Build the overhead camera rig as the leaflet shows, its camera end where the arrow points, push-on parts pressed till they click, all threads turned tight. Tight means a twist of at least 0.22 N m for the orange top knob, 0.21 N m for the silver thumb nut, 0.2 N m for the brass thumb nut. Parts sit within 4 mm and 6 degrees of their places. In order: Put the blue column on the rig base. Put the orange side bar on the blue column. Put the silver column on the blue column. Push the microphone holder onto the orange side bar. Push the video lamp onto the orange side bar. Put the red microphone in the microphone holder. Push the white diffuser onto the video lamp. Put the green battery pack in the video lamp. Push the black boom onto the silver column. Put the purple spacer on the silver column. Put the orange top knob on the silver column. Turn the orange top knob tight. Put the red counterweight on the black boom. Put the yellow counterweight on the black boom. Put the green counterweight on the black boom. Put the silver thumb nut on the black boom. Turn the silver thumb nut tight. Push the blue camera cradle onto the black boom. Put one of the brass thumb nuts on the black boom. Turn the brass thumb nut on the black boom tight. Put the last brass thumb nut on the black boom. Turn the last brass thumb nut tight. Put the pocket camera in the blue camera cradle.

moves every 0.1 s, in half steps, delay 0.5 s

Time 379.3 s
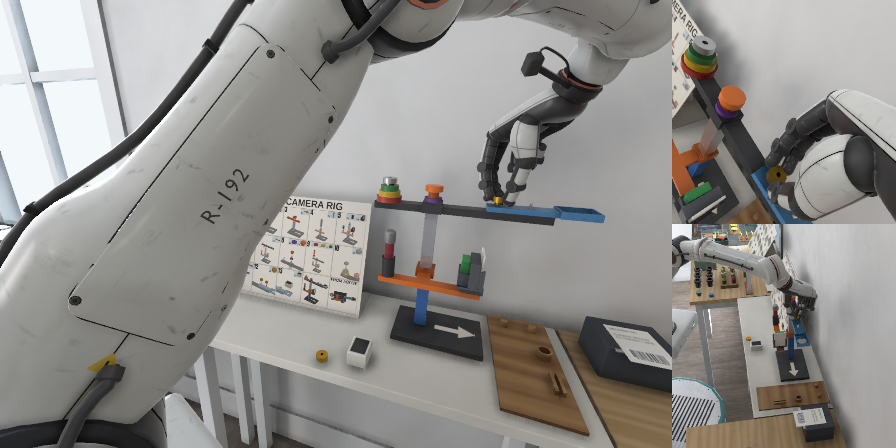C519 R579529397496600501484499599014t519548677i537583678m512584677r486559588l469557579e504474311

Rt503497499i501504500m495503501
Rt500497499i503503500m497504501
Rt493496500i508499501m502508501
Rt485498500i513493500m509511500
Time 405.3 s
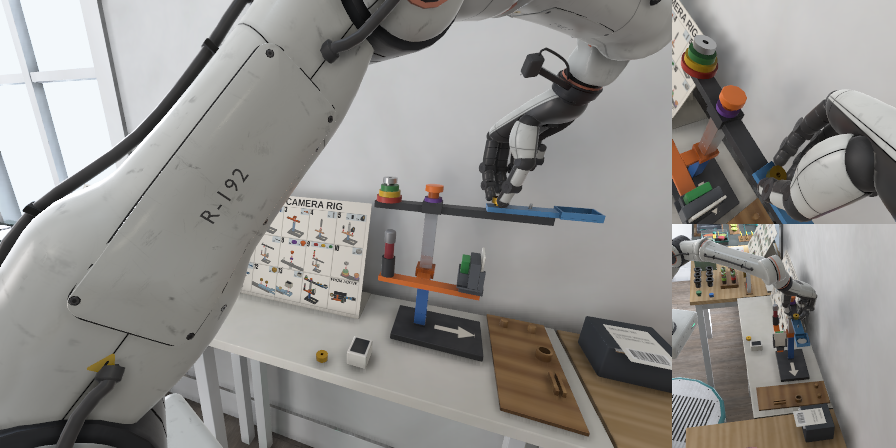C519 R579530397496600501484499599017t532546677i528592678m501579678r486559588l469557579e504474311

Rt506517497i493491498m499489498
Rt509514498i494495499m498489498
Rt510513497
Rt510514496i495497498m497490497
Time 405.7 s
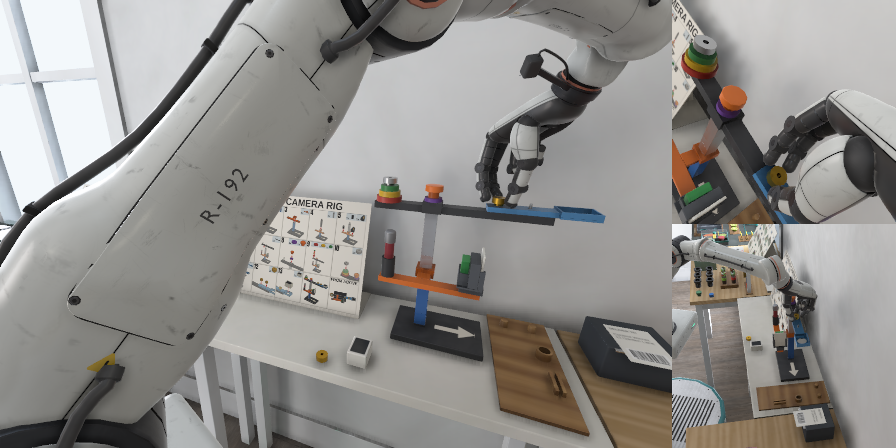C519 R579530398496600501484499599020t514545677i542582678m513591678r486559588l469557579e504474311

Rt511515495i495497497m495490496
Rt511516495i494497497m494489497
Rt511516495i493496497m494488497
Rt510517494i492495497m495488497
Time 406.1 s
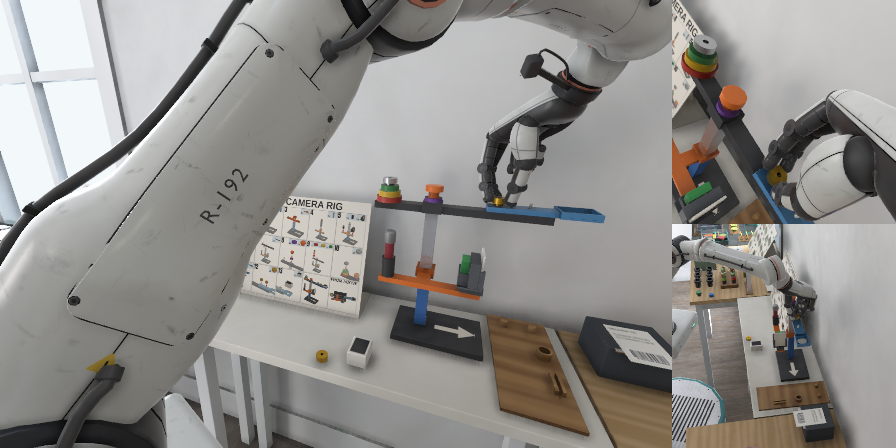C519 R579530397496600501484499599012t513550677i539578678m515587678r486559588l469557579e504474311

Rt509519494i493494497m497488497
Ri495492497m498490498
Rt503502499i498501499m497499501
Rt503498499i500504499m495503501
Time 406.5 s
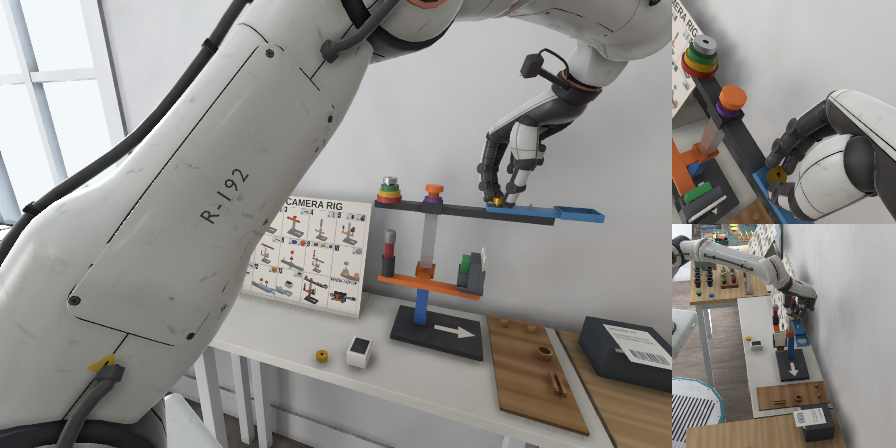C519 R579530397496600501484499599015t519548677i536583678m511585677r486559588l469557579e504474311

Rt502497500i501504500
Rt498497500i505501500m499506501
Rt489497500i510496500m505510500
Rt483499500i514491500m511512500
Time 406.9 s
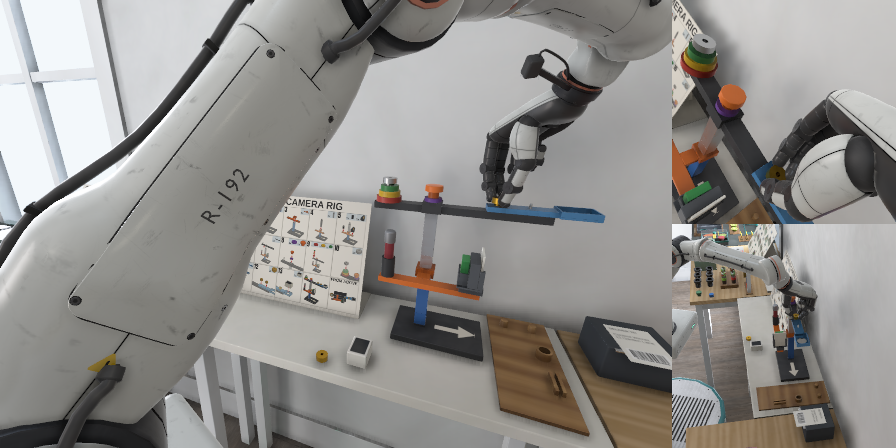C519 R580530397496600501484499599013t529548677i527588678m505576677r486559588l469557579e504474311

Rt483501500i512489500m513510500
Rt491505500i505491500m509503500
Rt499512499i497491499m504495499
Rt505517497i493491498m500490498
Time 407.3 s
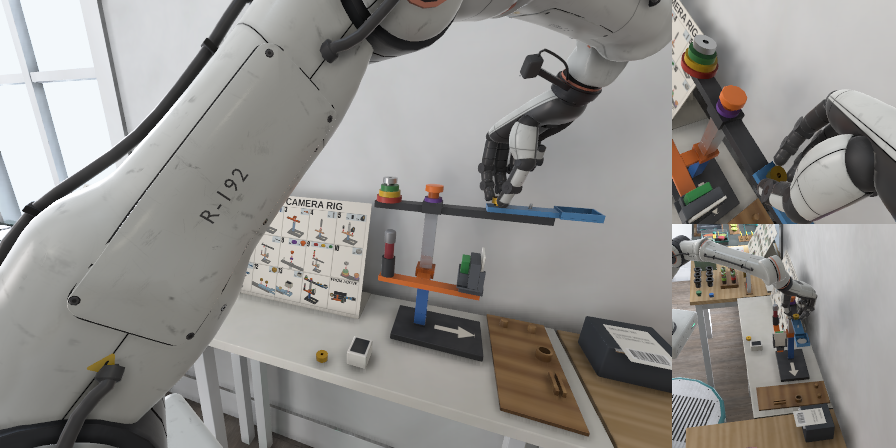C519 R579530398496600501484499599019t531545677i528592678m501580678r486559588l469557579e504474311

Rt509515497i494494498m498488497
Rt510513497
Rt510514496i495495498
Rt510515495i494495497m496491497
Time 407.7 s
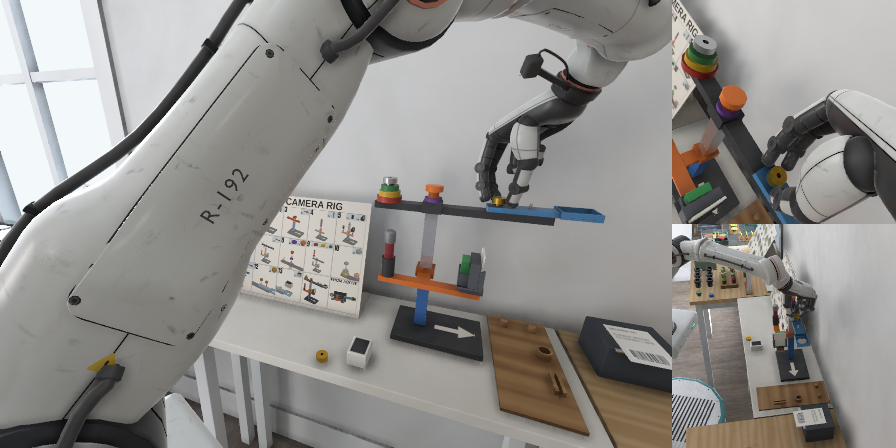C519 R579530398496600501484499599020t512546677i544581678m514592678r486559588l469557579e504474311

Rt509515495i493496497m495490497
Rt510516495i493495497m494490498
Rt509517495i493495497m495490498
Ri493494497m496490498
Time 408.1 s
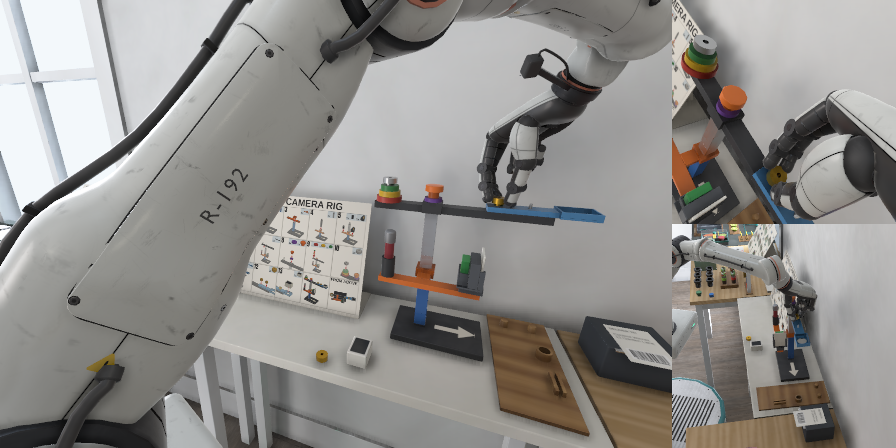C519 R579530397496600501484499599013t515549677i539580678m515586677r486559588l469557579e504474311

Rt506518495i494493497m498490498
Rt504502500i496501500m497498501
Rt503500500i499503500m496501501
Rt503498499i501505499m495503500
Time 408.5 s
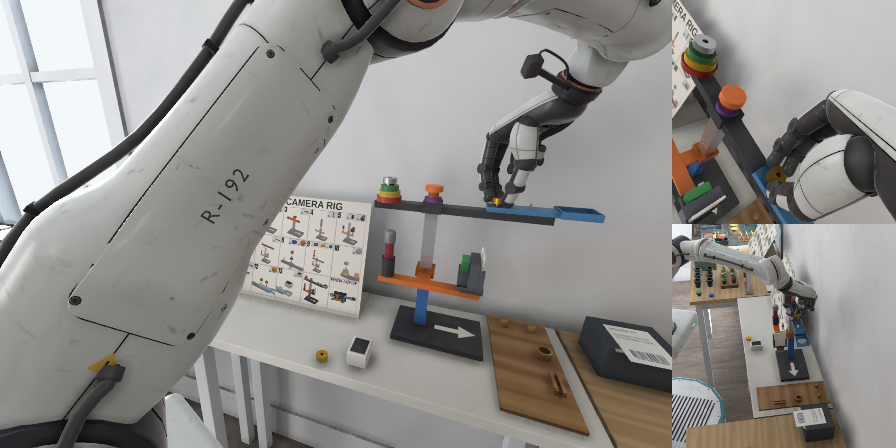C519 R579530397496600501484499599015t522548677i534585678m510583677r486559588l469557579e504474311

Rt500497499i503503499m497505500
Rt493496499i508499500m502508500
Rt485498499i513493500m509511500
Rt482501500i513489500m513511500
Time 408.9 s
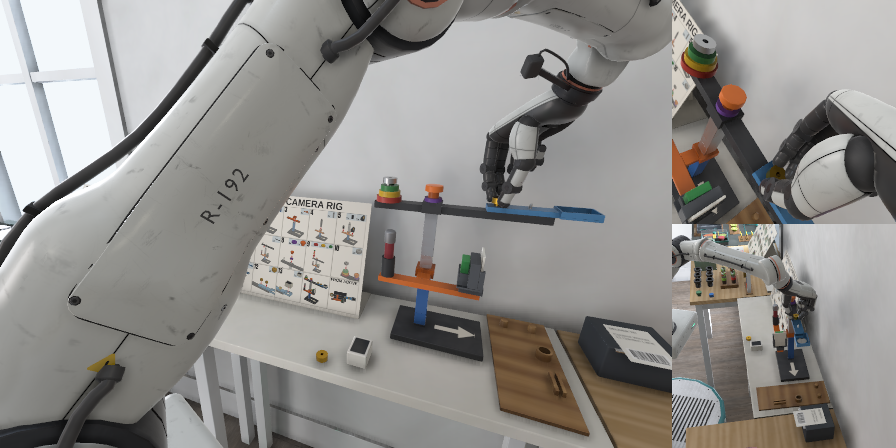C519 R579530397496600501484499599013t530548677i527588678m505576677r486559588l469557579e504474311

Rt487504500i508490500m511506500
Rt496509499i500491499m506498499
Rt504515497i494491498m501491498
Rt507517497i493491498m499489498
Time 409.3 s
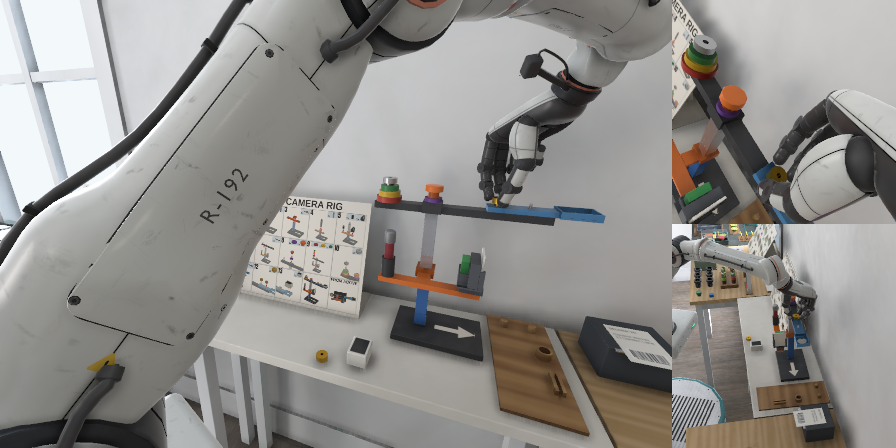C519 R579530398496600501484499599021t530545677i530592677m501582678r486559588l469557579e504474311

Rt509514498i495495499m498490498
Rt510514497i496496498
Rt510514496i495496498m496490497
Rt511515495i494497497m495490496
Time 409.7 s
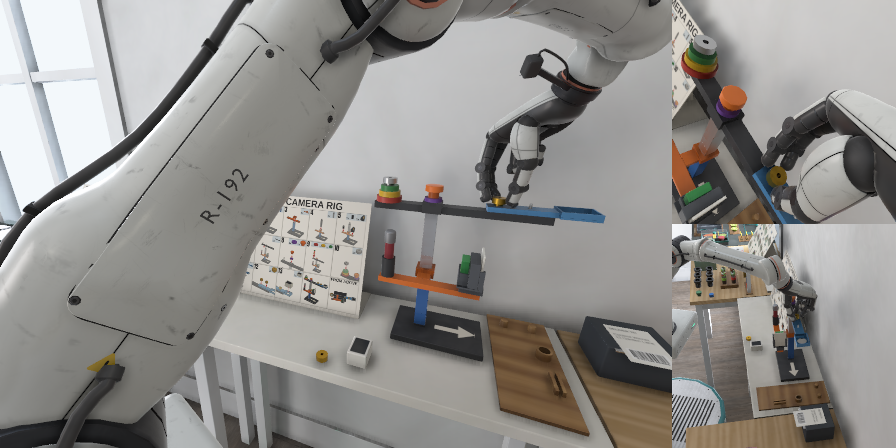C519 R579530398496600501484499599019t512546677i543581678m514592677r486559588l469557579e504474311

Rt511515495i493496497m494489497
Rt511516495i493496497m494488497
Rt510518494i493495497m495488497
Rt508519494i494493497m497488497
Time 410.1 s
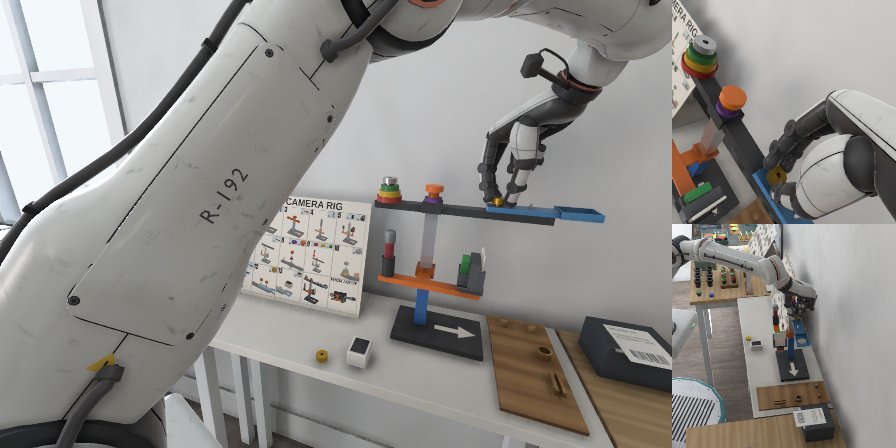C519 R579530397496600501484499599012t514549677i539579678m515587678r486559588l469557579e504474311

Rt506519495i495492497m499490498
Rt504501499i498501499m497500501
R496498498t503498500i500504500m495503501
Rt501497500i502504500m495505501
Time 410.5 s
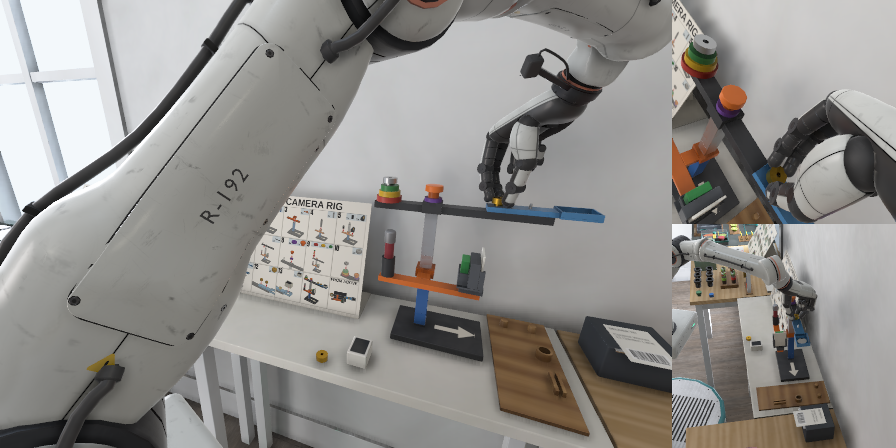C519 R579530397496600501484499599016t521547677i533585678m509583677r486559588l469557579e504474311

Rt496496500i506501500m500507501
Rt488497500i511495500m507510500
Rt482499500i514490500m512511500
Rt484502500i511489500m512509500
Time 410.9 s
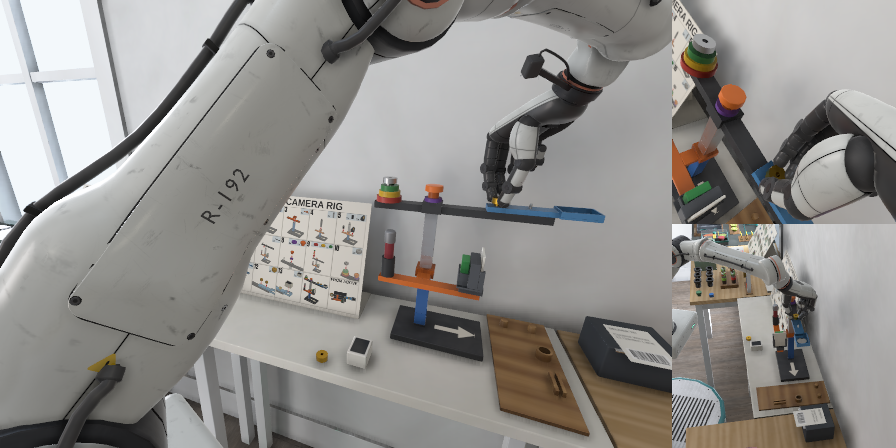C519 R580530397496600501484499599012t530548677i526588678m505576677r486559588l469557579e504474311

Rt492507499i503491499m508501499
Rt501513498i496491498m503494498
Rt506517497i493491498m500489498
Rt510514497i494494498m498489497
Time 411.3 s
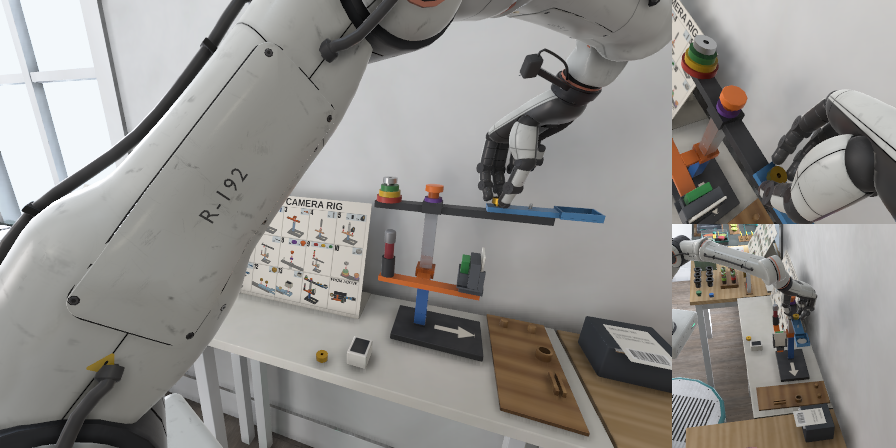C519 R579530397496600501484499599022t526544677i533591678m503584678r486559588l469557579e504474311

Ri495495498
Rt510514496i495496498m497491497
Rt510514495i495495497m496491497
Rt510515495i494495497m494490497
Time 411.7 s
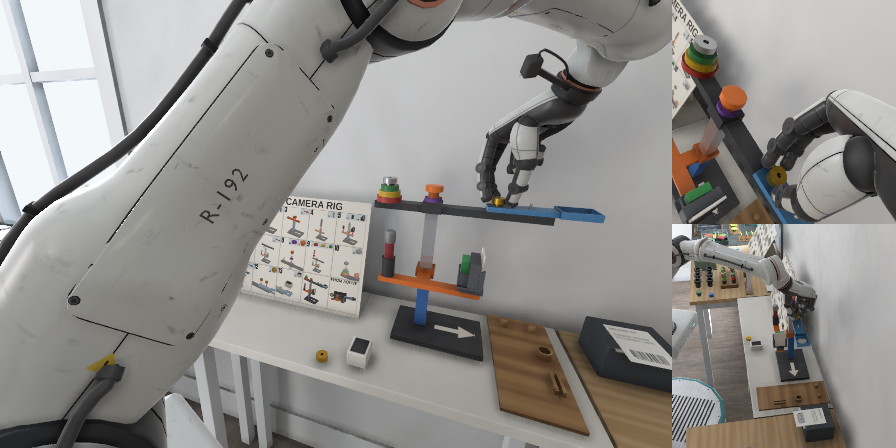C519 R579530397496600501484499599013t512549676i542579677m515589677r486559588l469557579e504474311

Rt510516495i493495497m494489498
Rt509517495i492495497m495489498
Rt508518495i493494497m497489498
Ri494493497m498490498
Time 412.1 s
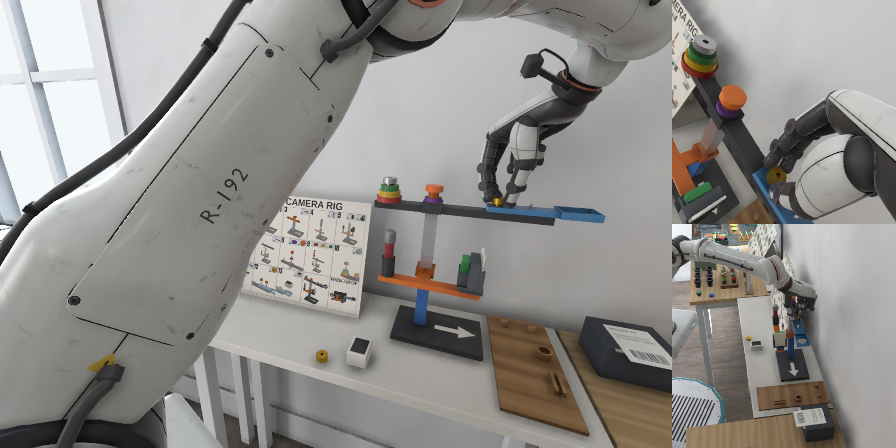C519 R579530397496600501484499599013t515549677i539580678m515586677r486559588l469557579e504474311

Rt504502500i497501500m497499501
Rt503499500i500504500m495501501
Rt503498499i501505499m495503500
Rt499497499i504502499m498505500
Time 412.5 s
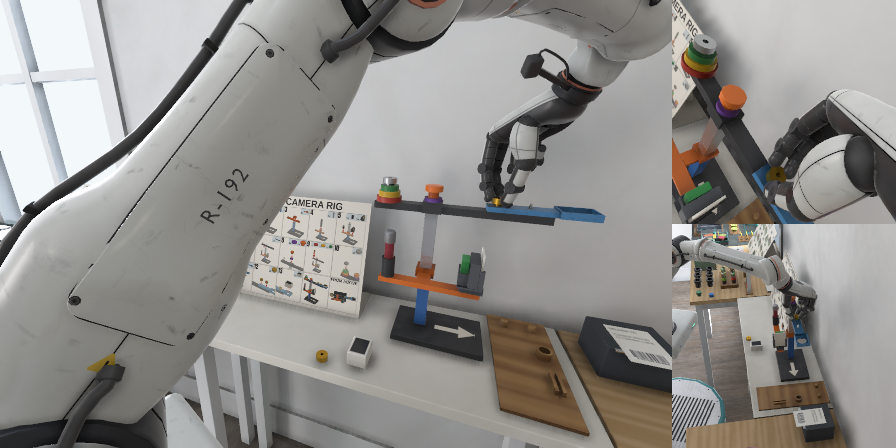C519 R579530397496600501484499599014t523548677i533585678m509582677r486559588l469557579e504474311

Rt491496499i509498500m504509500
Rt484498500i513492500m510512500
Rt482501500i512489500m513511500
Rt489504500i506490500m510505500
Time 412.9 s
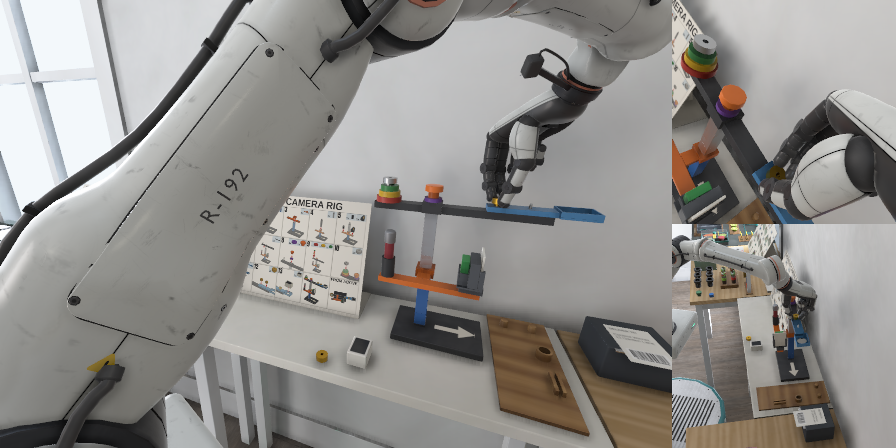C519 R579530397496600501484499599015t530547678i527589678m503577678r486559588l469557579e504474311

Rt498510499i499491499m505496499
Rt505516497i494491498m501490498
Rt506517497i493491498m499489498
Rt509514497i495495499m498490497
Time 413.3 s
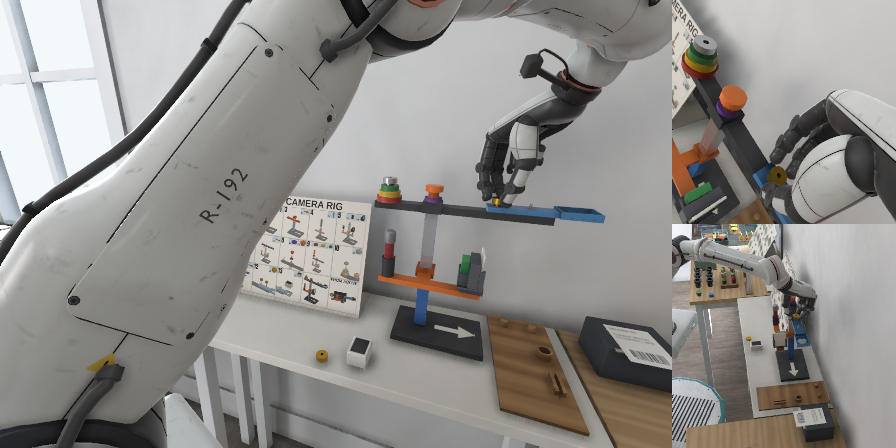C519 R579530397496600501484499599022t526544676i534590678m503584678r486559588l469557579e504474311

Rt510514497i496496498m497490497
Rt511514496i495497498m495490497
Rt511515495i494497497m494489497
Rt512515495i493497497m494488497
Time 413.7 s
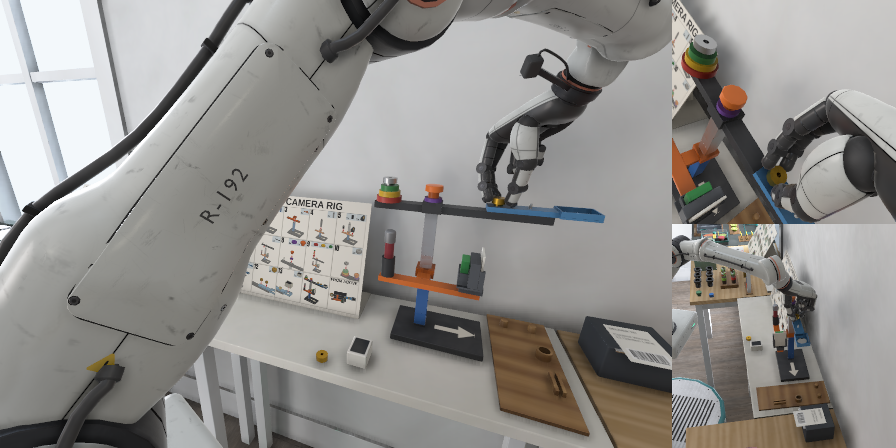C519 R579530397496600501484499599012t513549676i541578677m516589677r486559588l469557579e504474311

Rt511517495i493496497m495487497
Rt510518495i493494497m496487497
Rt507519494i494493497m497489497
Ri496492497m499491497
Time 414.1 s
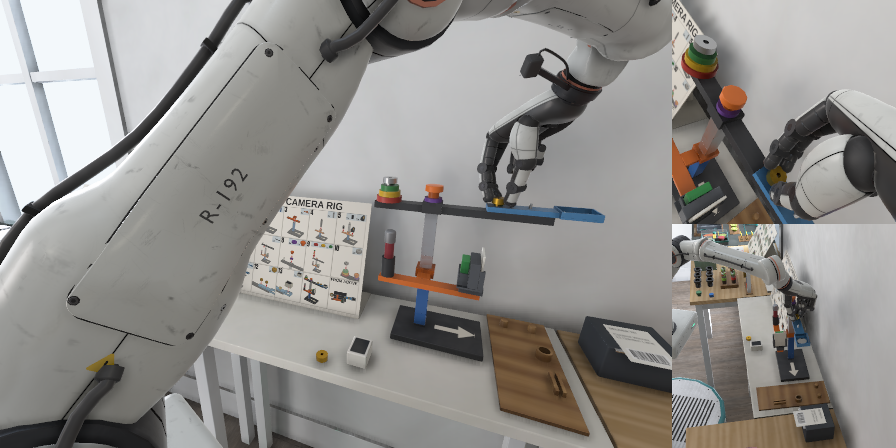C519 R579530397496600501484499599013t515549677i538580678m514587678r486559588l469557579e504474311

Rt503501499i499502499m496501500
Rt503497499i501504499m495503501
Rt501496500i503503500m495504501
Rt495496500i507500500m501508501
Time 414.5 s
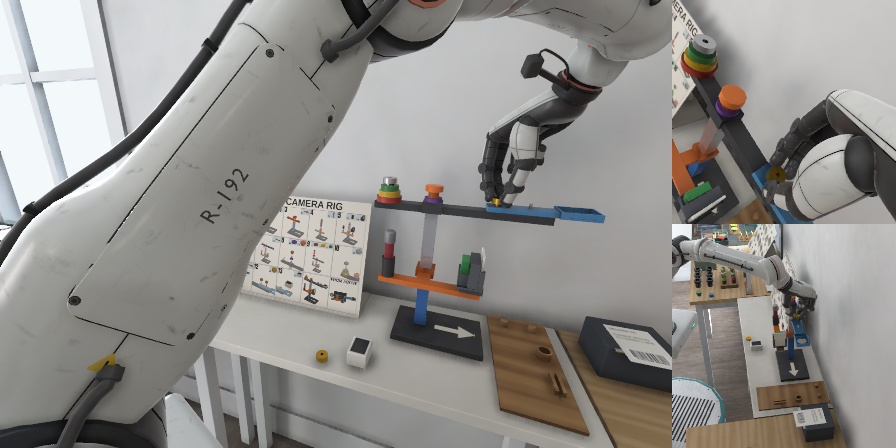C519 R579530397496600501484499599015t526547677i530587678m507580677r486559588l469557579e504474311

Rt486497500i512494500m508511500
Rt482500500i513489500m513512500
Rt485503500i509489500m512507500
Rt494508499i502491499m507500499
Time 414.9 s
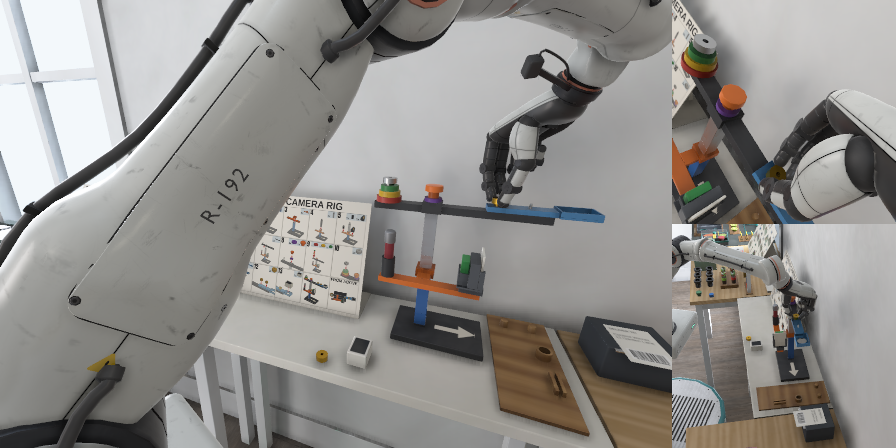C519 R579530397496600501484499599014t530548677i527590678m504577677r486559588l469557579e504474311

Rt502514498i495492498m502492498
Rt507517497i493491498m499489498
Rt510514498i494495499m498489498
Rt510513497
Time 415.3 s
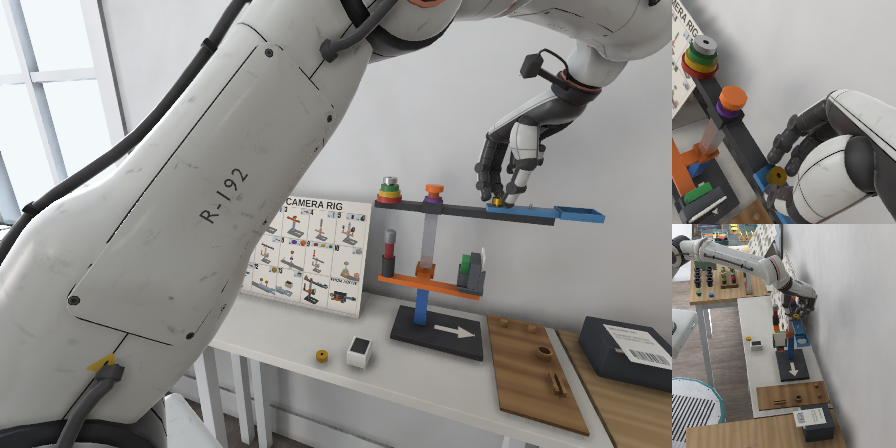C519 R579530397496600501484499599023t522544677i537588677m506587678r486559588l469557579e504474311

Rt510514496i495496498m496490497
Rt510515495i494496497m495490497
Rt510515495i493496497m494490497
Rt510516495i493496497m495489497
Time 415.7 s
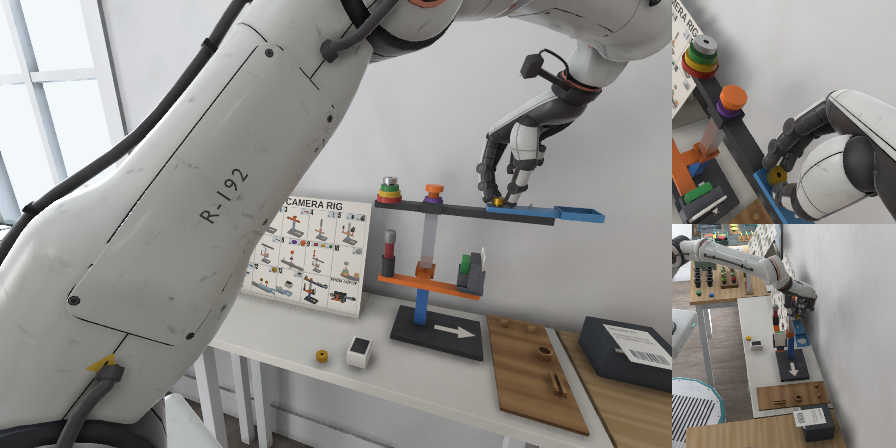C519 R579530397496600501484499599011t512550676i540578677m516588677r486559588l469557579e504474311

Rt510517495i493495497m496489498
Rt509518495i494494497m497489498
Ri495493497m498489497
Rt507502499i497502500m497498500
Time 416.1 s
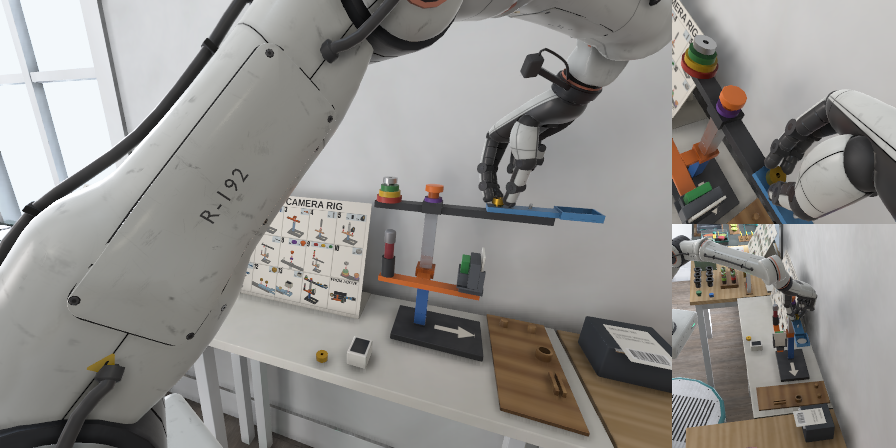C519 R579530397496600501484499599014t517548677i537582678m513585678r486559588l469557579e504474311

Rt507499499i499505500m495500500
Rt506498499i501506500m495501500
Rt498497500i505502500m499505500
Rt490497500i510497500m505509500
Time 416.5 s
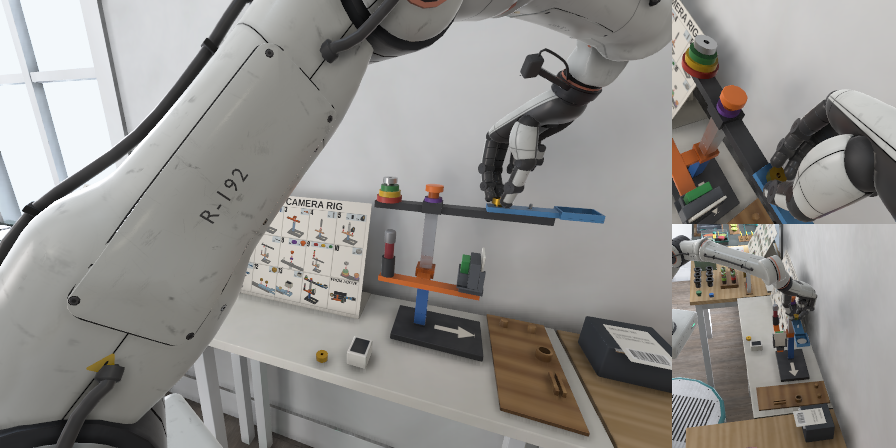C519 R579530397496600501484499599014t524548677i529586678m506580678r486559588l469557579e504474311

Rt483499500i513491500m511512500
Rt483501500i511489500m513510500
Rt490505499i505490499m509503499
Rt499511498i498491498m504495498
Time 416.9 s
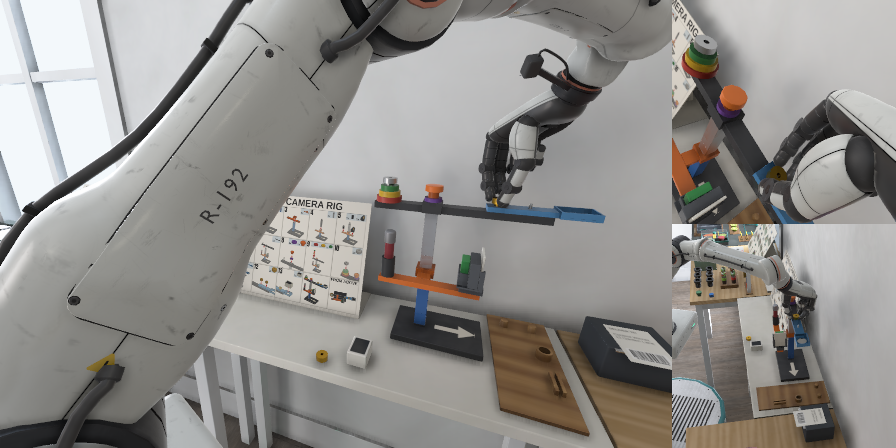C519 R579530397496600501484499599017t531547677i527591678m501579678r486559588l469557579e504474311

Rt506517497i493491498m500490498
Rt510514498i494494499m498488498
Ri495495499
Rt510513497i496496498m497490497
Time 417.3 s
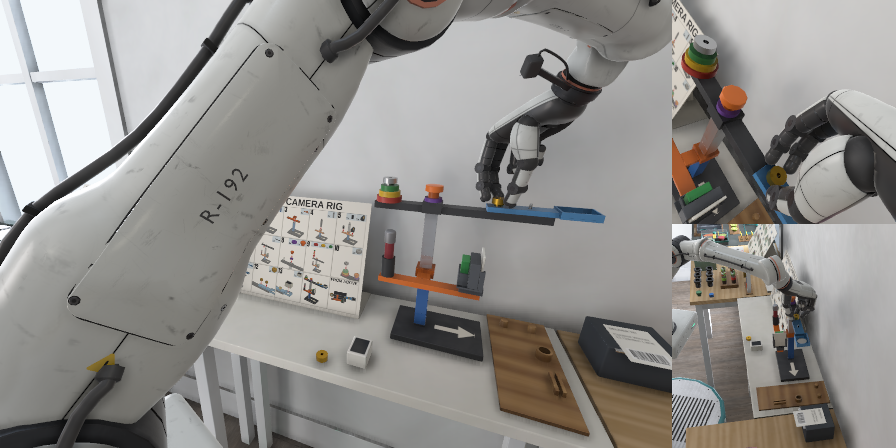C519 R579530397496600501484499599022t515545677i541584678m511591678r486559588l469557579e504474311

R499500498t511514496i495496498m496490497
Rt512515495i494497497m495489497
Rt514515495i493497497m494488497
Rt514516495i492497497m494487497
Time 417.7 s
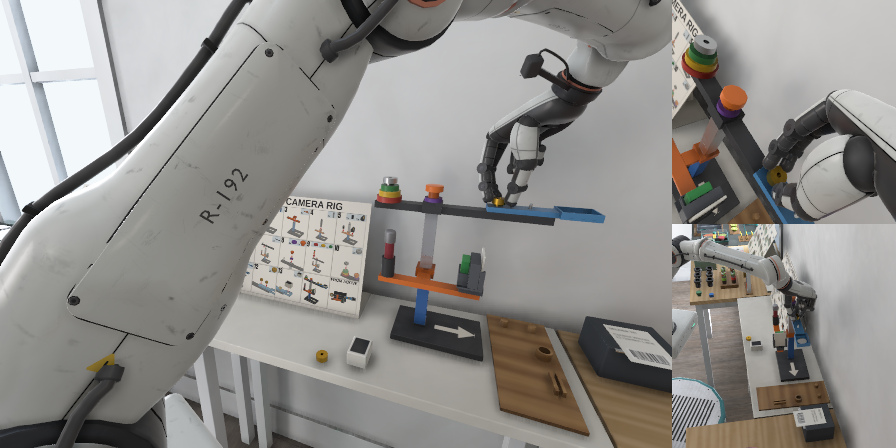C519 R579530397496600501484499599011t513550676i539578678m515587677r486559588l469557579e504474311

Rt514517495i493496497m495487497
Rt513518495i494493497m497488497
Rt508514496m499494498
Rt510509498i498495498m498498500
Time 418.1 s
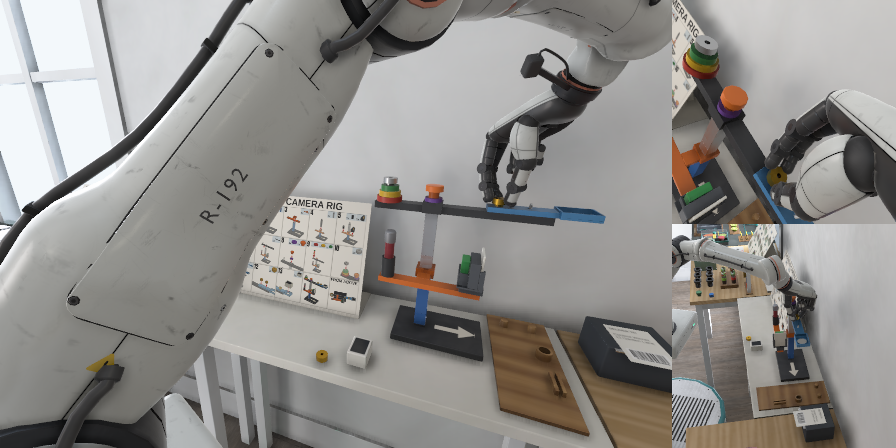C519 R579530397496600501483499599013t514549677i537581678m513586678r486559588l469557579e504474311

Rt512501499i500501499m496502500
Rt514497500i501505500m495504501
Rt510497500i502503500m497505501
Rt500497500i504501500m500506500
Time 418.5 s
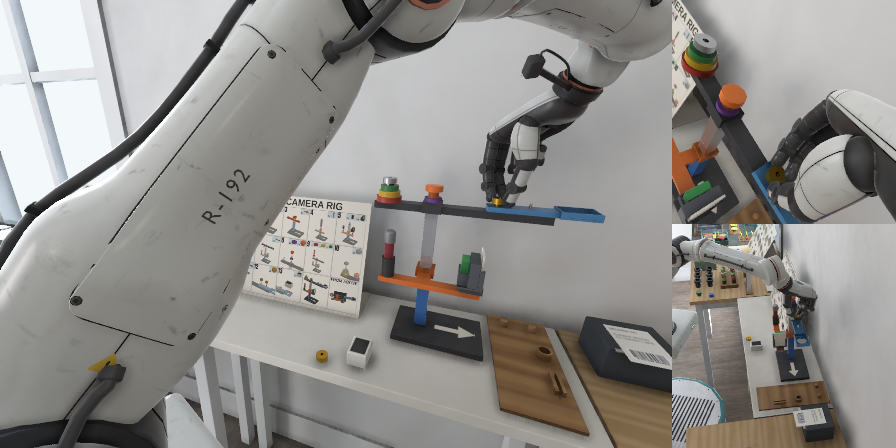C519 R580530397496600501484499599012t519549676i529588678m506576677r486559588l469557579e505474311

Rt494497500i507498500m503506500
Rt492498500i507497500m504506500
Rt501500500i499500500m500499500
Rt498498500i498501500m503504500r500499502l500499502
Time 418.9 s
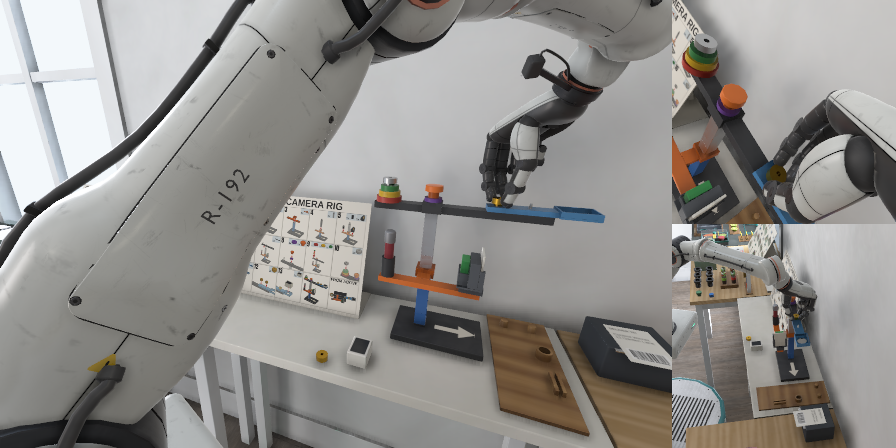C519 R579530397496600501484499599016t528547676i527590677m501577677r486559588l469557579e505474311

Rt497497500i499502500m504506500r500497505l501498504
Rt495500500m505505500r500498505l501498505
R497498500500500497500t497505500i501497500m503497500
R497498500499500493500t499505500m502496500
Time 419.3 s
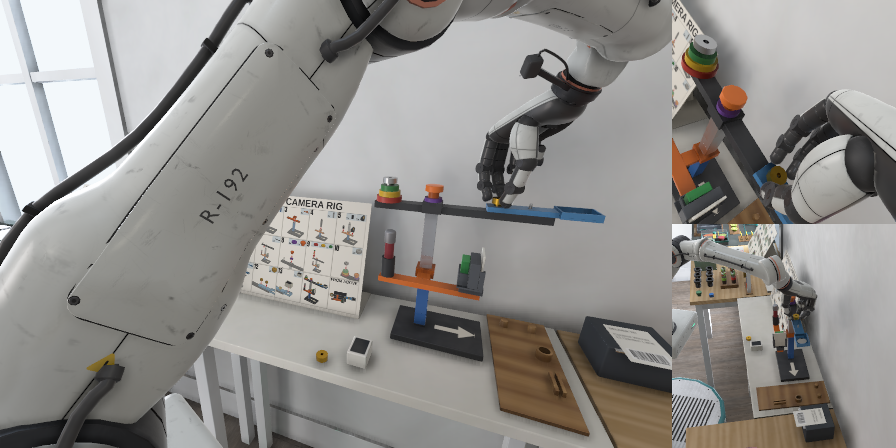C519 R579530397496600501484499599022t525544676i535590678m503585678r486559588l469557579e504474311

R496498498499500493500t500505500m501496500
Rt500499500i500496500m500496500
R497498500502500499500m500500501
Ri500496501m500501500
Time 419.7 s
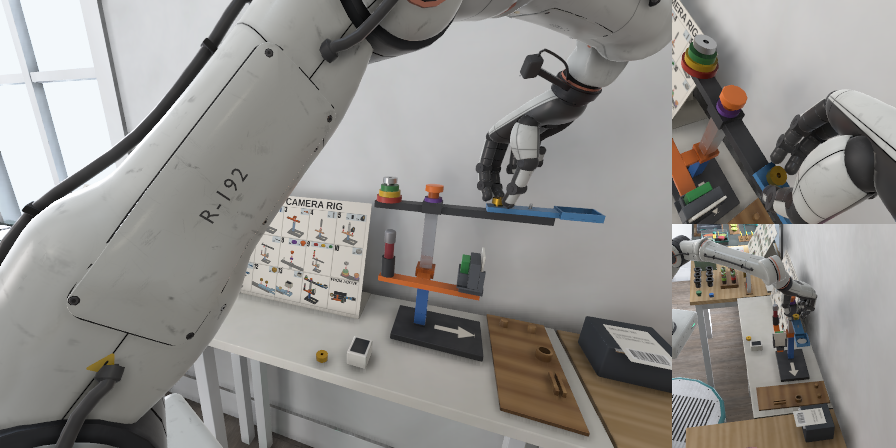C519 R579530397496600501484499599028t522542676i533592678m507590678r486557592l469555583e504474311

Ri500496501
Rt500503500i500500499m500498500
Rt501516496i499495497m500492497r500500498l501501498
R499500498500508500500t502519495i498494497m500490497r500500496l501501496
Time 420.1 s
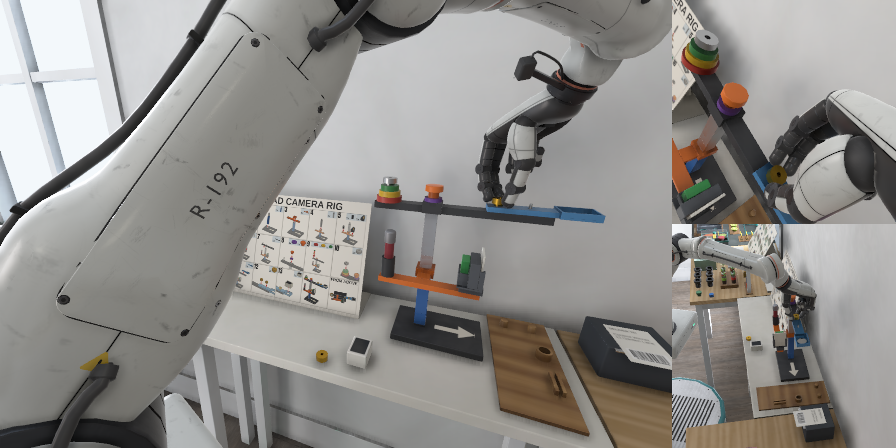C519 R579530397500600500484500599020t522546677i534588678m509586678r486557593l470555585e502472310

R499498498500518500500t502519494i498492497m499491496r500500496
R497498500500526500500t503521493i498490497m499489495r500500496l501501496
R499498498500528500500t504524491i498489496m499488494r500500496l501501496
R499498498500528500500r500501496
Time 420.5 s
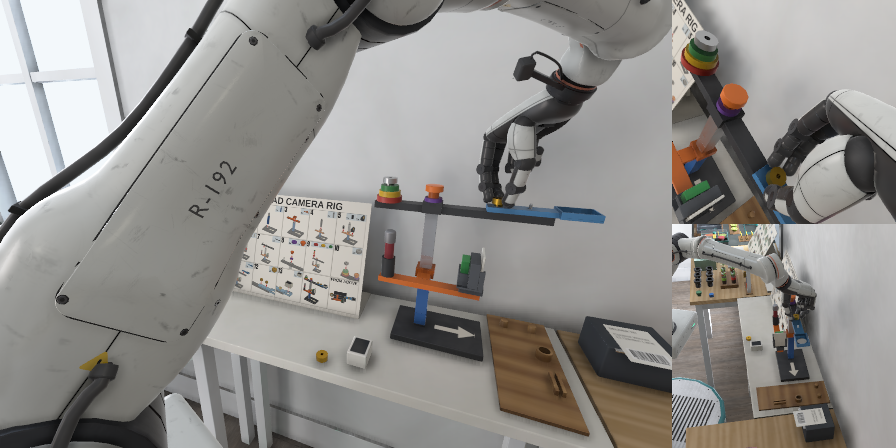C519 R579530398500600501484499599020t521544677i534585679m509586678r486557593l470555585e502472310

R499498498500528497500t505524492r500501496l500501497
R499496498500528497500r500501496l500501497
R499496498502528499500t507525492i498489497m499488495r500501496l500501497
R499496498502528499500t508526491r500501496l500501497
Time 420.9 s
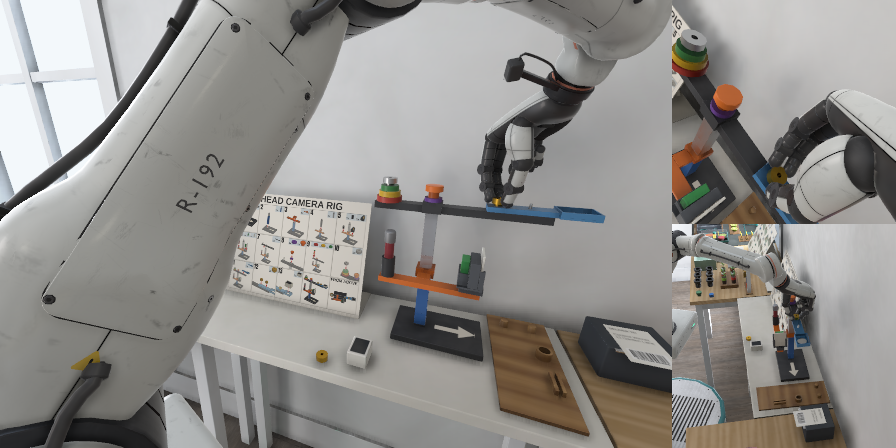C519 R579530398499600500496500600016t520547676i533585677m509584678r486557589l470556580e499469308

R499496498499528498500t510530490i498488496m500486494r499501497
R499496498499528498500t511532488i497486495m500484493r499502498l500501498
R499496498500528497500t511533487i497486494m500483492
R499496498500522497500r500502499
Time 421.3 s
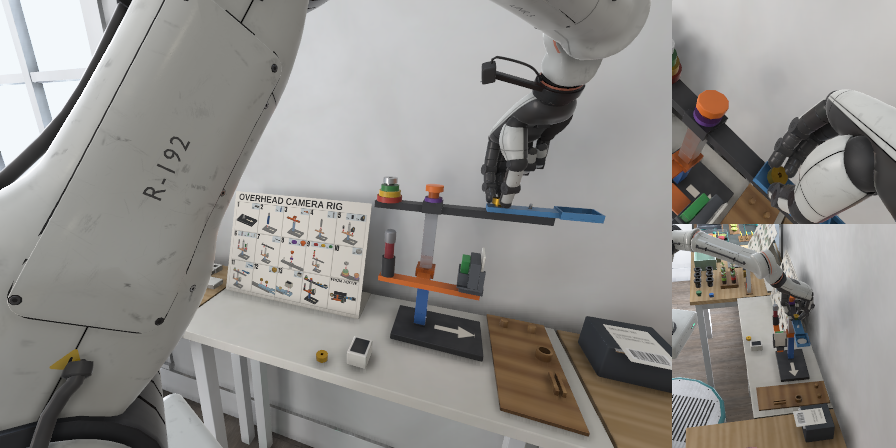C519 R579530397499600500514500599014t518548676i533584677m509583677r486558585l470557576e493466306

R500496497499516498500t513533487
R500496497499512498500
R500496497500510500500
R500496497500510500500
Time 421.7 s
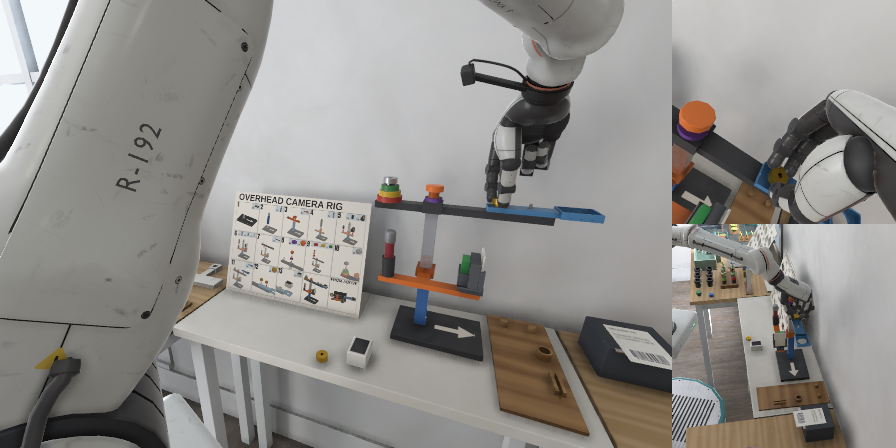C519 R579530397499600500534500594013t517549675i534582677m509583677r486559580l469559573e488463304

R499498498500498500500t515533487m498482491
hold
hold
Rt516534487i496487495
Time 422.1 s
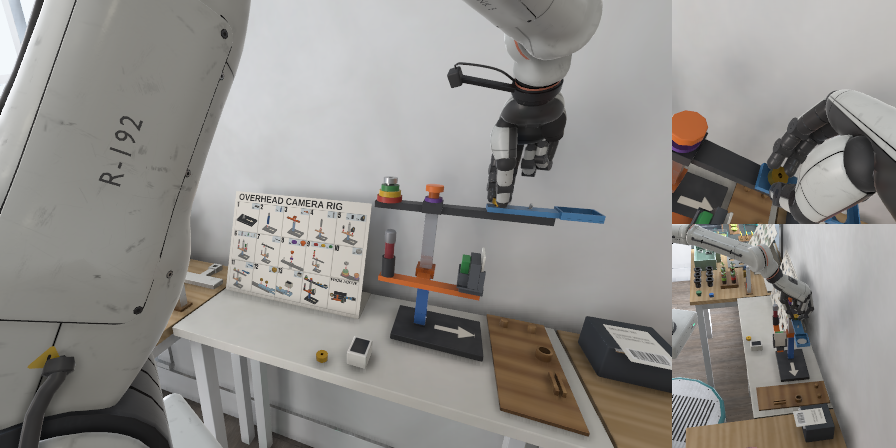C519 R579530397500600500547500588012t516549675i535581676m510584678r486561579l469559572e485461303

hold
Rt512526491i497490496m500487494
Rt503509497i499496498m500495498
R500500497t498500500i501500500m500501500
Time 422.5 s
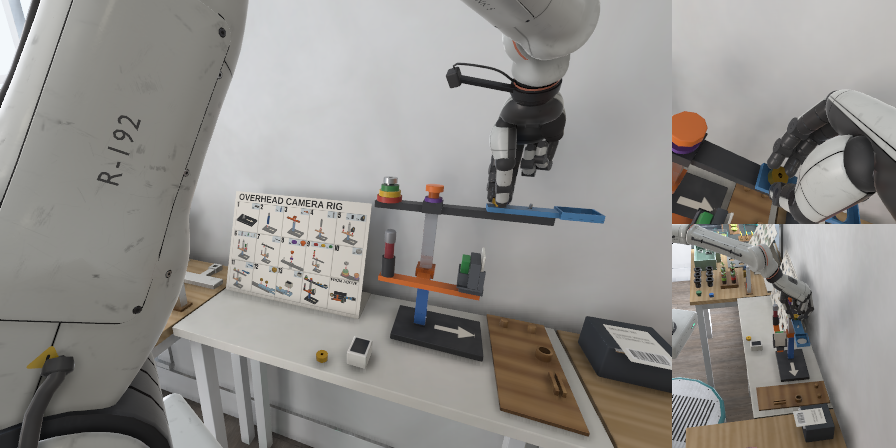C519 R579530398500600500548500588012t517549675i535581676m509584677r486561579l469559572e485461303

R500498497t498499500i500501500
R499494498t499499500i500502500m500502500
R498488497t500499500i500503500m500502500
R498480494t501495500i500506500m500506500r500499502l500499502
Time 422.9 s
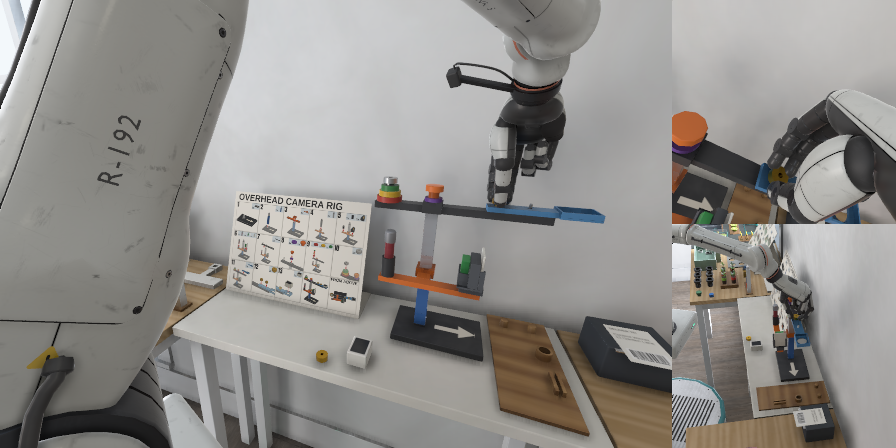C519 R579530397500600500548500588013t519549676i534582677m509584677r486561579l469559572e485461303

R496474485t503490500i500513501m500510500r500496504
R491474472t503491500i499510501r500497508l501497507
R482480451t502495500r500499506l501498505
R474488431t501499500r500500504l502497505
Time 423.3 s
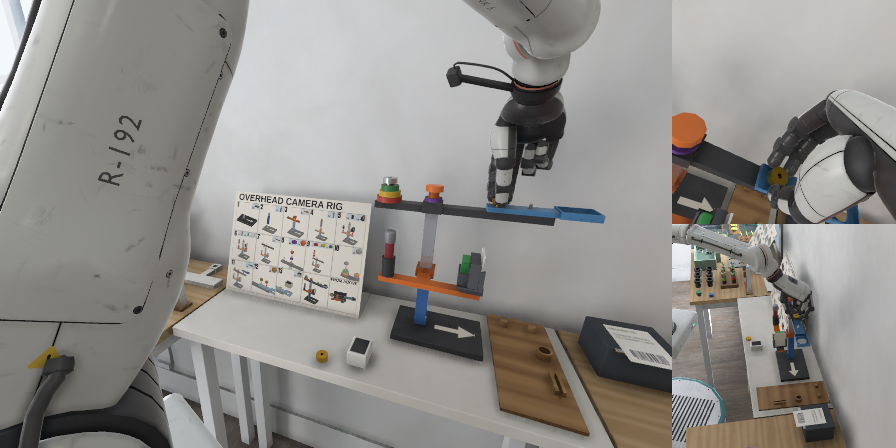C519 R579530398500600500549500587018t517546676i535584677m508586678r486561579l469559572e485461303

R462502416500496500500r500500503l501499506
R449518413500490500500r500500503
R432538429498482501500r500500503
R421556448497474502500r500500503l500500502
